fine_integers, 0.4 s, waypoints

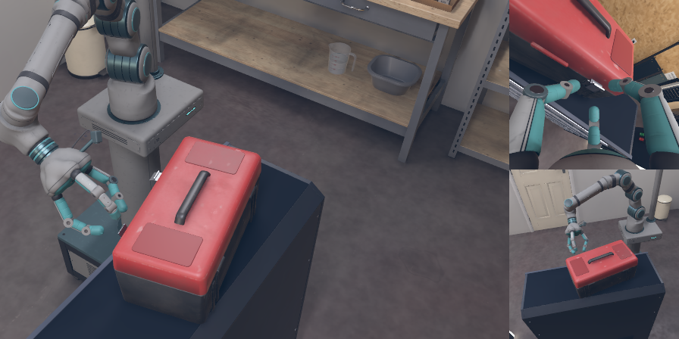R 425 -535 162, 83 2 -56, 17 -96 22, 61, tips 0 -40 179, 35 20 179, -34 20 178. Camera 1080 -1106 1113, -34 64 -69, 85 52 5
42513,-53482,16179,26483,3919,14194,6058,0,-4006,17871,3507,2034,17884,-3449,1960,17841

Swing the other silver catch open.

43834,-53159,12763,26487,3926,14195,6022,0,-4002,17874,3499,1988,17850,-3479,1979,17851
